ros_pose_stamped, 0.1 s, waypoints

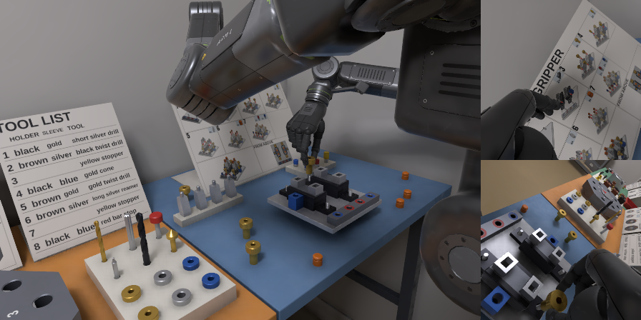R 461 -64 112, -1 0 -100, -38 93 0, 12, tips 15 28 124, 15 65 125, 6 45 63, -10 43 56, -22 42 51. L 660 83 252, 0 0 -100, -91 42 0, 96, tips 15 12 123, 21 -106 124, 4 -106 125, -13 -107 122, -28 -104 102. Base. Camera -187 456 425, 84 -42 -36, -46 -88 -4
right_pose: {position: {x: 0.4612, y: -0.0641, z: 0.1116}, orientation: {x: 0.192, y: -0.981, z: 0.001, w: 0.003}}
right_gripper: {position: 0.0123}
right_thumb: {thumb_x: 0.0155, thumb_y: 0.0276, thumb_z: 0.1240}
right_index: {index_x: 0.0150, index_y: 0.0648, index_z: 0.1252}
right_middle: {middle_x: 0.0064, middle_y: 0.0450, middle_z: 0.0631}
right_ring: {ring_x: -0.0101, ring_y: 0.0432, ring_z: 0.0560}
right_little: {little_x: -0.0217, little_y: 0.0416, little_z: 0.0510}
left_pose: {position: {x: 0.6599, y: 0.0829, z: 0.2519}, orientation: {x: -0.536, y: 0.844, z: 0.001, w: 0.001}}
left_gripper: {position: 0.0960}
left_thumb: {thumb_x: 0.0151, thumb_y: 0.0120, thumb_z: 0.1231}
left_index: {index_x: 0.0211, index_y: -0.1057, index_z: 0.1242}
left_middle: {middle_x: 0.0040, middle_y: -0.1063, middle_z: 0.1253}
left_ring: {ring_x: -0.0125, ring_y: -0.1069, ring_z: 0.1216}
left_little: {little_x: -0.0281, little_y: -0.1044, little_z: 0.1022}
base: {forward: 0.0000, left: 0.0000, turn_left: 0.000}

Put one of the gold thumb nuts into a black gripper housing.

right_pose: {position: {x: 0.4605, y: -0.0654, z: 0.1043}, orientation: {x: 0.192, y: -0.981, z: 0.001, w: 0.003}}
right_gripper: {position: 0.0000}
right_thumb: {thumb_x: 0.0168, thumb_y: 0.0437, thumb_z: 0.1196}
right_index: {index_x: 0.0172, index_y: 0.0496, index_z: 0.1203}
right_middle: {middle_x: 0.0064, middle_y: 0.0447, middle_z: 0.0635}
right_ring: {ring_x: -0.0102, ring_y: 0.0429, ring_z: 0.0558}
right_little: {little_x: -0.0212, little_y: 0.0411, little_z: 0.0515}
left_pose: {position: {x: 0.6599, y: 0.0830, z: 0.2518}, orientation: {x: -0.535, y: 0.845, z: 0.002, w: 0.001}}
left_thumb: {thumb_x: 0.0150, thumb_y: 0.0119, thumb_z: 0.1231}
left_index: {index_x: 0.0211, index_y: -0.1056, index_z: 0.1242}
left_middle: {middle_x: 0.0040, middle_y: -0.1062, middle_z: 0.1253}
left_ring: {ring_x: -0.0126, ring_y: -0.1069, ring_z: 0.1215}
base: {forward: 0.0002, left: 0.0001, turn_left: 0.000}
